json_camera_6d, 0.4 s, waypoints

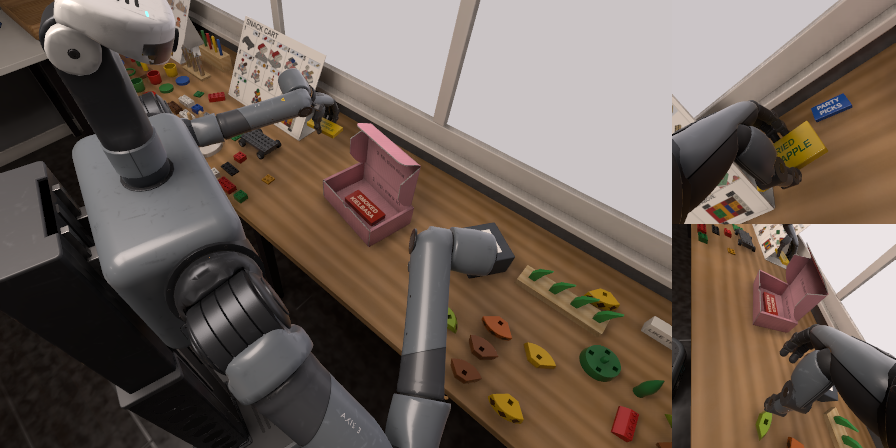R 202 99 845, 1 67 74, -4 -74 67, 67, tips 17 5 124, 27 88 125, 6 89 125, -16 89 121. L -33 -333 1286, 6 62 79, -63 63 -45, 50, tips 17 -11 123, 26 -77 124, 6 -78 124, -15 -78 121. Base. Camera 1710, 0 -62 -79
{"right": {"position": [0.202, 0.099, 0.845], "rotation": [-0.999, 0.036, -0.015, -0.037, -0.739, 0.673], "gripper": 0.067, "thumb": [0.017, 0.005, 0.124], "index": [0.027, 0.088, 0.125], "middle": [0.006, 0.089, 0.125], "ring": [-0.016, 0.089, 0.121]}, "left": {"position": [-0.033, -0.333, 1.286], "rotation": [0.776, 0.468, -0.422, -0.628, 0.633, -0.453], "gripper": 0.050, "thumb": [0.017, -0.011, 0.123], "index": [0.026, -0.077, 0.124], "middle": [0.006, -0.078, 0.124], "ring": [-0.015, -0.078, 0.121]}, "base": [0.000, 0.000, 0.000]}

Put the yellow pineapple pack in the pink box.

{"right": {"position": [0.200, 0.099, 0.843], "rotation": [-0.999, 0.037, -0.014, -0.037, -0.739, 0.672], "gripper": 0.067, "thumb": [0.017, 0.005, 0.124], "index": [0.028, 0.089, 0.125], "middle": [0.006, 0.089, 0.125], "ring": [-0.016, 0.089, 0.121]}, "left": {"position": [-0.098, -0.262, 1.204], "rotation": [0.710, 0.523, -0.470, -0.701, 0.581, -0.413], "gripper": 0.035, "thumb": [0.017, -0.023, 0.123], "index": [0.026, -0.071, 0.124], "middle": [0.006, -0.074, 0.124], "ring": [-0.015, -0.076, 0.121]}, "base": [0.000, 0.000, 0.001]}
